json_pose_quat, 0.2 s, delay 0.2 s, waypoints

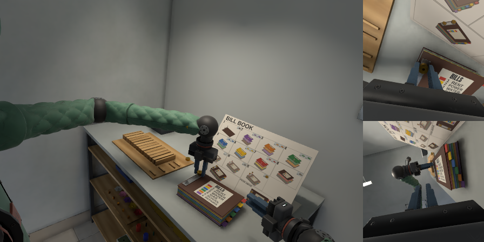R 731 -202 137, 20 98 -7, 0 -7 -100, 14. L 792 63 69, 0 0 -100, 25 -97 0, 22. Base. Camera 139 -436 605, 67 65 -36, 72 -68 10
{"right": {"position": [0.731, -0.202, 0.137], "rotation": [0.678, -0.728, 0.069, -0.072], "gripper": 0.014}, "left": {"position": [0.792, 0.063, 0.069], "rotation": [0.001, 0.992, 0.126, -0.002], "gripper": 0.022}, "base": [0.000, 0.000, 0.000]}

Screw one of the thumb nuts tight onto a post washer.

{"right": {"rotation": [0.682, -0.724, 0.071, -0.070]}, "left": {"position": [0.791, 0.063, 0.069], "rotation": [0.002, 0.956, -0.292, -0.002], "gripper": 0.000}, "base": [0.000, -0.001, 0.000]}
